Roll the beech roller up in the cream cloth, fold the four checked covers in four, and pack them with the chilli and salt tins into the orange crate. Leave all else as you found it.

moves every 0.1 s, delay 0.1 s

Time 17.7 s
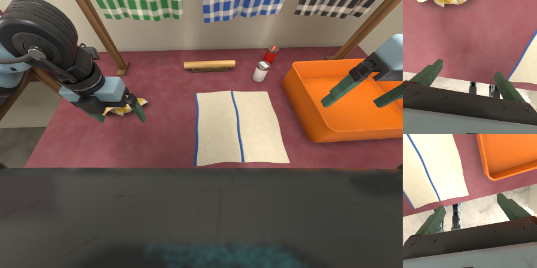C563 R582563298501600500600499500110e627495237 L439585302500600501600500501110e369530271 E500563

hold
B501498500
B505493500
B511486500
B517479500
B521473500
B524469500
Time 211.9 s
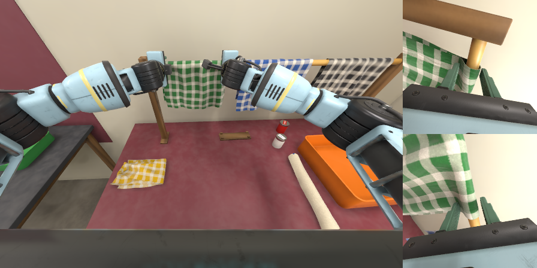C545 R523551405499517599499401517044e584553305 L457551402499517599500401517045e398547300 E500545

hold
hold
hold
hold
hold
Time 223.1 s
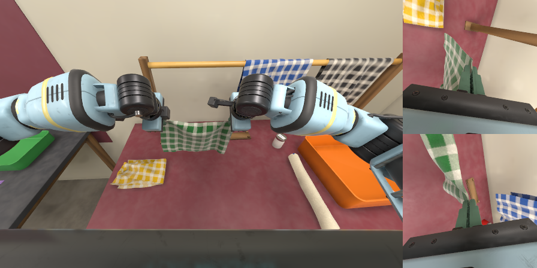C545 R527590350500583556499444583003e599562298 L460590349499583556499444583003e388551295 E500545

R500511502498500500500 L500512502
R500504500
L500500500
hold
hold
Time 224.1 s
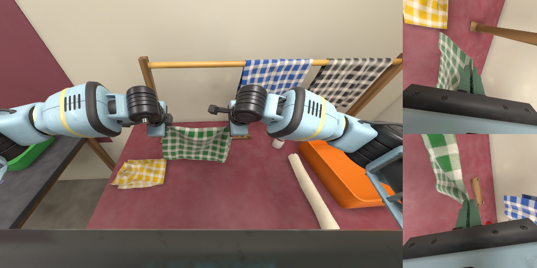C545 R527595351500584554499446584003e599563298 L460594350499584555499445584003e388552295 E500545

hold
hold
hold
hold
hold
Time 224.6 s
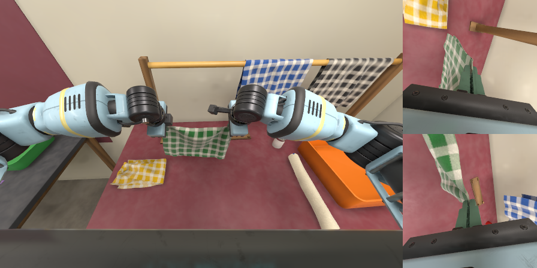C545 R527595351500584555499445584003e599563298 L460594350499584555499445584003e388552295 E500545

hold
hold
hold
hold
hold
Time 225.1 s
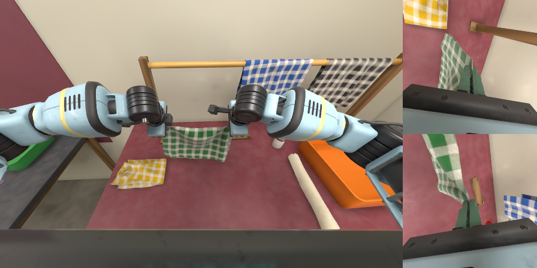C545 R527595351500584555499445584003e599563298 L460594350499584555499445584003e388552295 E500545

hold
R500504507 L500504507e502498501
R500508513 L500508514
R500513516 L500512517
R500514515 L500515515
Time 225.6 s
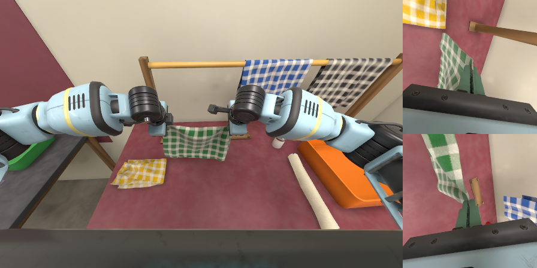C545 R527597355500584554499446584003e598564298 L460597355499584555499445584003e390553296 E500545

R501514507 L500515508
R501513497e503504498 L500513498
R501512486e506504496 L500512486
R500511479e508505495 L500511478
R500511475 L500511475
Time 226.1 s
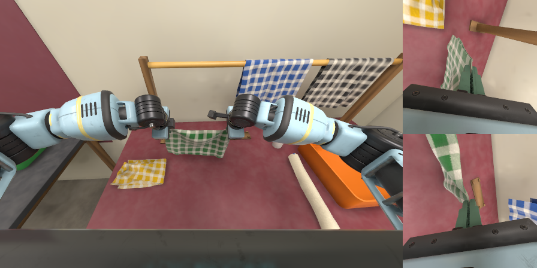C545 R527604355500584555499445584003e598567297 L460604355499584555499445584003e390556296 E500545

R501513474 L500513475
R501515476 L500514477
R500516477 L500515477
R500517477 L500517477499500500500
R500518477 L500518477
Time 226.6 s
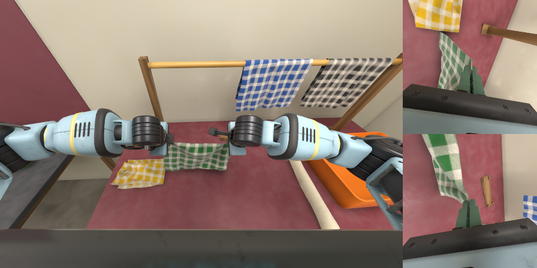C545 R527611342500584555499445584003e602571294 L460611342499583555499445583003e386560293 E500545

R500519477499500501500 L500518478
R500519478 L500519478
R501519478 L500519478e498510496
R501519478 L500519478e499510497
R500519479 L500520478500500499500e499511497
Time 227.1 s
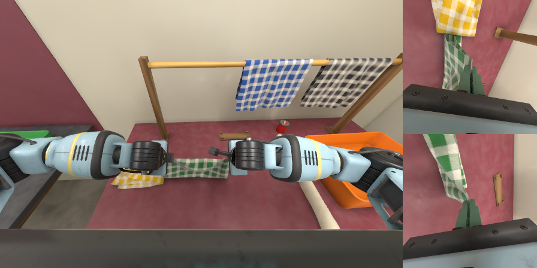C545 R527621330499584554499446584003e604578290 L460621330499584555499445584003e385566291 E500545

R500521479 L500521479e500514496
R500520479 L501520480
R500520479 L501520479
R500522479 L500522479
R500521480 L500521480
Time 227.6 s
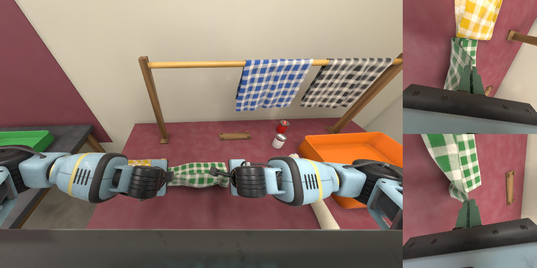C545 R528633318500584555499445584003e605587285 L461633317500584555499445584003e385576288 E500545

R500521481e500510493 L500520480
R500520481e500510493 L500520481
R500519482e500511493 L500520482
R500519483 L501519483
R500518484 L501517484e506507501
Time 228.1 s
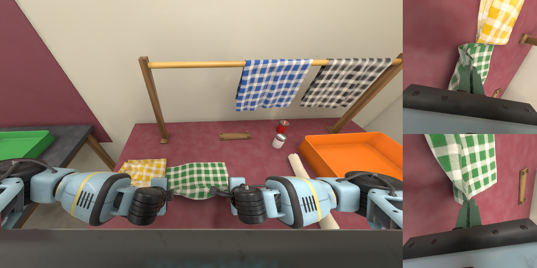C545 R528644309500584555499445584003e604592282 L461643308500584555499445584003e386582286 E500545

R501517484 L501517484e514490515
R501517485 L501518484499500500500e524476527
R500517485 L500517485e532471532
R500516486 L499516486e537474529
R500515487 L499515486e538480524
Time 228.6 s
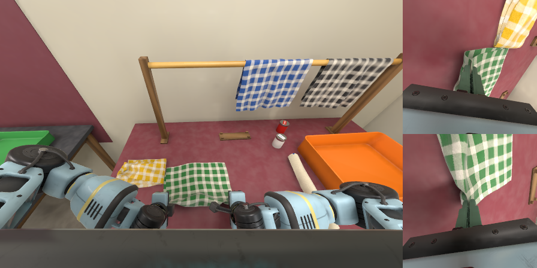C545 R528653300500584555499445584003e604597278 L461653300500583555499445583003e396576295 E500545

R500511490 L499512489e532486517
R500509493499500501500 L499508493e522492510
R500504497 L500504497e511496505
hold
hold
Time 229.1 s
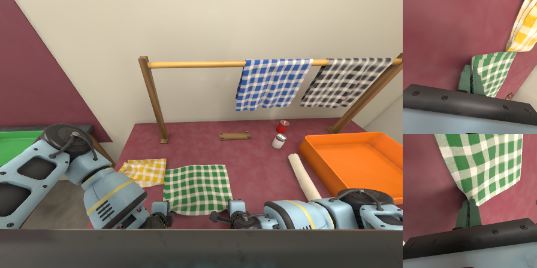C545 R528658296499584555499445584003e604600275 L461658295500584555499445584003e410570303 E500545

hold
R500500500500501500519 L500499500500500500519
R500499500
R500498498500500500500 L500498499
R500497497 L500497497
R500496496 L500495495
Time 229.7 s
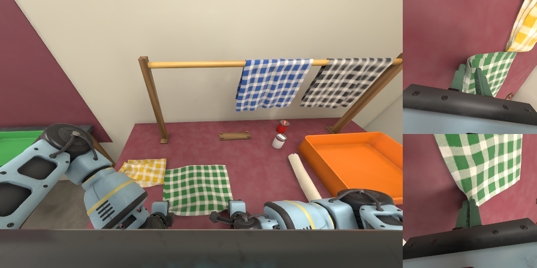C545 R528658295500584555500445584003e604601275 L461658295500584555499445584022e410570303 E500545

R500493495 L500493494
R501489493 L500489493
R501485492499500500508 L500485493499500500506
R501484493497501500500 L500483496496501501500e490489499
R502484495493503501511 L499482501493503502516e480485496
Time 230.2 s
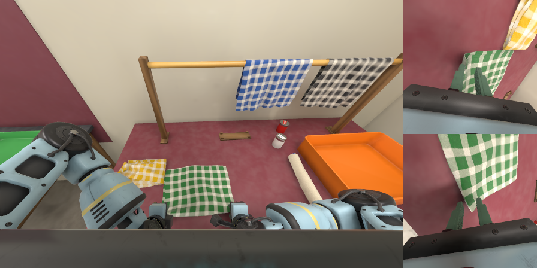C545 R528653292499584554499446584027e604600275 L461653292500584554499446584023e409568303 E500545

R503481496489505502500 L498480506490505503500e471481493
R503479496487506502503 L498477508487506503503e469477490
R502480496487508502500 L498478510488508503500e476471492
R501483497489510503500 L498481512490511503500e485469495
R501485499490512502500 L499483514492512503500e486475495
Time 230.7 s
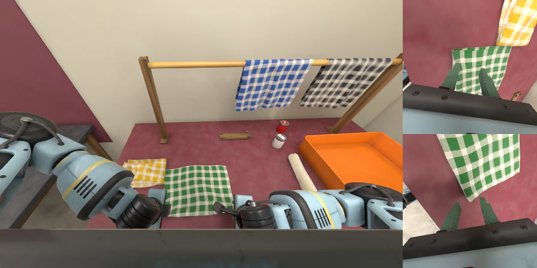C545 R529643290501593537510463592042e605596278 L460642295500593538510462592042e397557300 E500545

R500485501490513502504 L499483515493513503504e486481493
R499485502491513502500 L498484516493513503500e490480493
R499487502491513502500e498490509 L498486517493513503500
R500489503490513502500e500484512 L499488519493513503500
R499491505490513502504e501483511 L499490521493513503504
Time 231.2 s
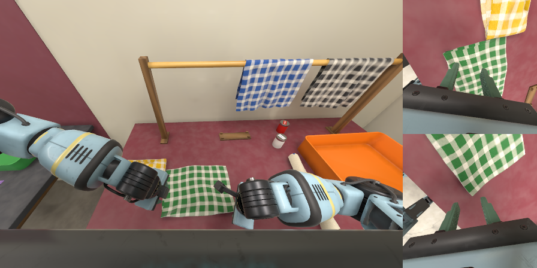C545 R529635289503598520533481592046e604594281 L459633302502597524533477591046e391544296 E500545

R498493506490513502500e500490507 L499492522493513503500
R497494507491512502500e499496504 L499493522493513503500
R498497506493510502500 L499497518494510503500
R498498505495507501500 L500498513496507502500
L500499506
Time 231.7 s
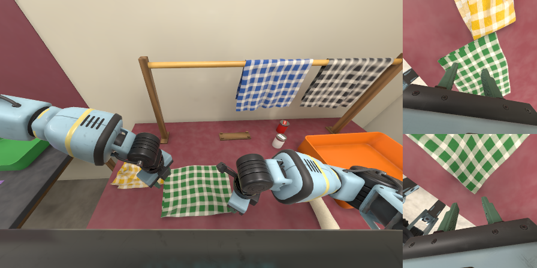C545 R528631293501600502555498583050e603589285 L459628314500600510555492583050e393537297 E500545

R500500501499501500500 L499500502500501500500
hold
hold
hold
L500500500
R497500499501502500500 L503500503500502500500
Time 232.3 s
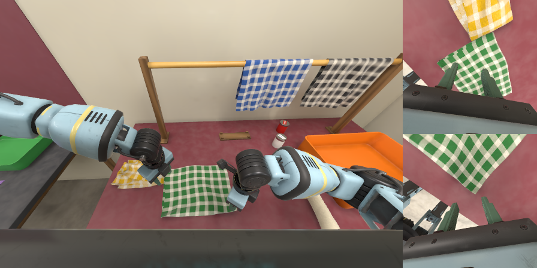C545 R528631293500600500557500582050e603589285 L459628315500600509557492582050e393537297 E500545

R493501499500505500500e495499505 L507501510499505500500
R488503500500509500500e490496509 L513502517499510501500
R484504501500513500500e486499510 L518504523499513501500
R481505500500515500500e482505508 L521505525498515500500
R481507500500516500500e482507507 L520508524498516500500
